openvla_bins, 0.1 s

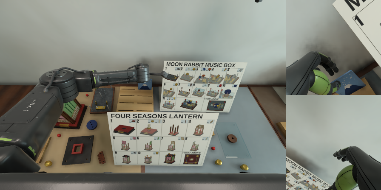R 290 -292 338, 0 58 82, 0 -82 58, 96, tips 15 -12 123, 21 106 124, 4 106 125, -13 107 122, -28 104 102. L 13 -107 743, 0 39 92, -2 92 -39, 20, tips 15 -29 124, 24 -64 125, 7 -64 125, -10 -40 66, -22 -39 59. Base. Head 0 55. Camera 682, 0 -57 -82

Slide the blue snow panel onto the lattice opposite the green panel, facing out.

128 128 128 128 128 128 255 128 128 128 128 128 128 128 128 128 128 128 128 128 128 128 128 132 134 129 127 127 52 128 128 128 128 128 128 128 128 128 128 128 128 128 128 128 128 128 128 128 128
